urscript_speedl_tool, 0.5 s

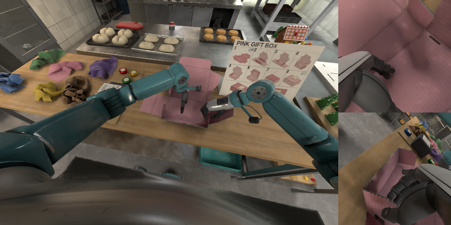R 196 462 286, 2 100 7, -97 0 23, 17, tips 16 31 125, 21 63 126, 4 63 125. L 82 504 380, 2 91 -41, -25 -39 -88, 96, tips 15 12 123, 21 -104 125, 4 -100 124. Base. Camera 543, 0 83 55, 100 0 0

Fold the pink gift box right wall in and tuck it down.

speedl(in_tool([0.000, -0.001, 0.009, 0.00, 0.00, 0.00]), a=5) # right
rq_move(255) # right
set_thumb([-0.001, 0.017, 0.000]) # right
set_index([0.000, -0.019, 0.000]) # right
set_middle([0.000, -0.017, 0.000]) # right
speedl(in_tool([-0.002, -0.002, 0.006, 0.00, 0.00, 0.01]), a=5) # left
rq_move(0) # left
set_thumb([0.000, 0.000, 0.000]) # left
set_index([0.000, 0.000, 0.000]) # left
set_middle([0.001, -0.013, -0.001]) # left
set_base([0.000, 0.000, 0.000])
